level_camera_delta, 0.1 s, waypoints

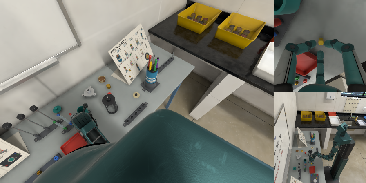R -296 725 205, 0 100 0, 85 1 -53, 24, tips 0 -21 153, 18 10 152, -17 10 152. Base. Head -56 57. Camera 1593, 0 84 54, 100 0 0

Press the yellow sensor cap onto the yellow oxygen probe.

R502520499500500500499t500500500i500500500m500500500 B499500500 E501500
